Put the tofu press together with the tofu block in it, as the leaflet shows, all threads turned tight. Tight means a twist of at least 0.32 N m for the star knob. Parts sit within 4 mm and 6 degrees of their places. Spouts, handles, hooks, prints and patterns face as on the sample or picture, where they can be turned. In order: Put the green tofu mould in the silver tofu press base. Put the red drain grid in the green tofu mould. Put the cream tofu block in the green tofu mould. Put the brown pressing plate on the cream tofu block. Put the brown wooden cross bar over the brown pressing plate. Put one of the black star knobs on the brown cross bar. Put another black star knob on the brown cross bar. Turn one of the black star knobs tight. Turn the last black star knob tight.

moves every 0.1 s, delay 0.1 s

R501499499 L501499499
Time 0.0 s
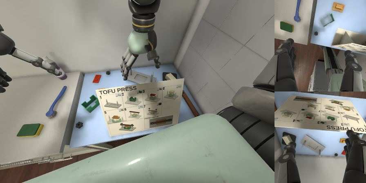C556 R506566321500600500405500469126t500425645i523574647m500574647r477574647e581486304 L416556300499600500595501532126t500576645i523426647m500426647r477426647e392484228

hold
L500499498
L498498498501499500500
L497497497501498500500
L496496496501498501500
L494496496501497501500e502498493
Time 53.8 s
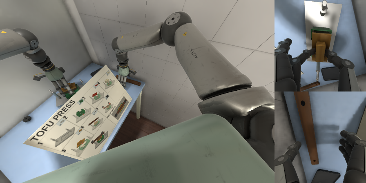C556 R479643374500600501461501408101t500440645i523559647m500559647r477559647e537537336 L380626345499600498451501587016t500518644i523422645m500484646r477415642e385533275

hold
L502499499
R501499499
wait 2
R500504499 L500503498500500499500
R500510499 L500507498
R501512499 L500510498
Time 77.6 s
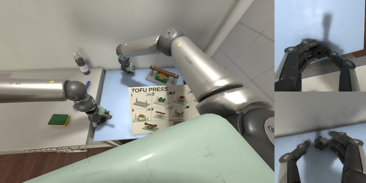C556 R481647407502586551600500496052t500464645i523534647m500534647r477534647e537549338 L445650295499600501464501407029t500522645i523481646m500475647r477482646e384543277

R502507499500499502500 Lt500499500i500498500r500498500
Lt500499500m500504499
Rr500503501
Lt500500499i500499500
R502507499500500501500r500504501 Lr500499500
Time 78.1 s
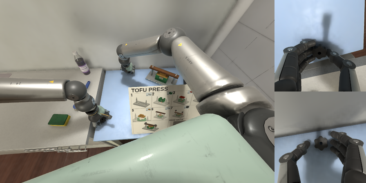C556 R481647407501586551600500497052t500464645i523534647m500534647r477534646e537549338 L445650295499600501464501407029t500523645i523480646m500476647r477480646e384543277

hold
Lt500495499i500501500m500505499r500501500
Lt500491498i500503499m500507499r500503499
Rr500503502 Lt500486496i500506499m500509498r500506499
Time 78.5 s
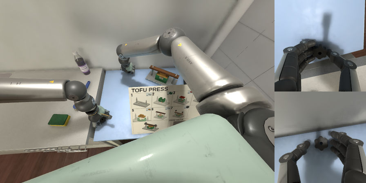C556 R481647407502586551600500497052t500464645i523534647m500534647r477535646e537549338 L445650295499600501464501407029t500523645i523480646m500476647r477480646e384543277

Lt500486495i500506498m500511497r500506498
Lt500490497i500503499m500510498r500504499
Lt500495499i500500501m500509498r500501500
Lt500498500i500497501m500508498r500497501
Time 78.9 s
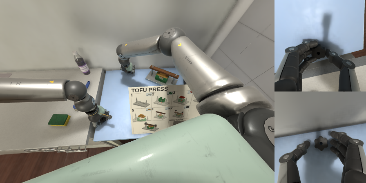C556 R481647407502586551600500497052t500464645i523534647m500534647r477534646e537549338 L445650295499600501464501407028t500520644i523485645m500474647r477485645e384543277

R503507499 Lt500499500i500497501m500507498
Lt500499500i500497501r500496501
Rr500504502 Lt500499500m500506499
Lt500499500
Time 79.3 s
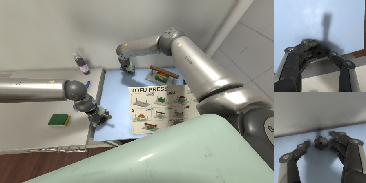C556 R481647407502586551600500497052t500464645i523534647m500534647r477534646e537549338 L445650295499600501464501407029t500522645i523481646m500475647r477482646e384543277

Li500498500m500505499
Lt500499499
R502505499r500505502 Lm500504499r500499500
R501500499500500501500
R501497499
R502496500 Lt500496499i500501500m500506499r500501500
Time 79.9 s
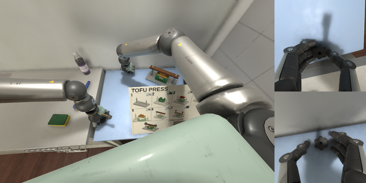C556 R481647407502587550600500497052t500464645i523534647m500534647r477535648e537548338 L445650295499600501464501407029t500523645i523480646m500476647r477481646e384543277

R502496500 Lt500492498i500503499m500507498r500503499
Rr500498499 Lt500490497i500504499m500508498r500504499
Rr500497498 Lt500491497
Rr500497498 Lt500494499i500501500m500507499r500501500
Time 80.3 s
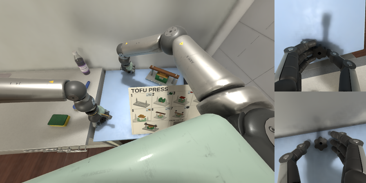C556 R482646407501586550600500497052t500464645i523534647m500534647r477538648e538548337 L445650295499600501464501407028t500522645i523482646m500476647r477483646e384543277

Rr500498499 Lt500497500i500499501m500506499r500499501
Lt500498500r500498501
Lt500499500i500498501m500506499r500498501
R502500498 Lm500505499r500498500
